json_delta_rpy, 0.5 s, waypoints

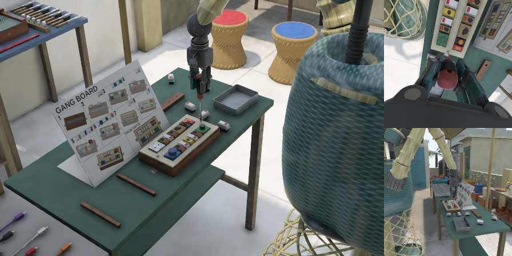R 585 -182 1016, 0 -1 -100, 99 -14 0, 30. Base. Camera -111 1146 1905, 39 -71 -59, -88 -47 -2

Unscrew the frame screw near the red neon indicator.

{"arm": {"position": {"x": 0.1, "y": -1.9, "z": -3.2}, "rotation": {"roll": 1.0, "pitch": 0.0, "yaw": 60.4}, "grip": 0.00}, "base": {"forward": 0.1, "left": 0.0, "turn_left": 0.0}}
